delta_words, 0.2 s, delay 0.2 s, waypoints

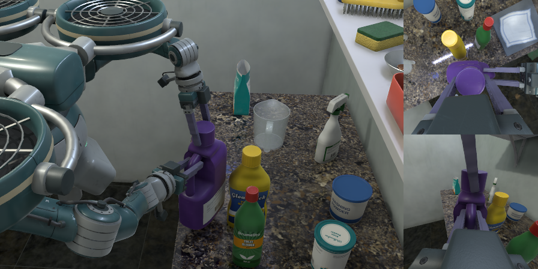R -23 731 888, 48 26 84, 87 1 -50, 24. L 2 668 933, 20 97 -10, -41 0 -91, 60. Camera 1007, 0 58 81, 100 0 0

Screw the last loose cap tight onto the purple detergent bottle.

R up 1 tipright 1 close 24 L near 2 tipaway 1 cw 31 close 7
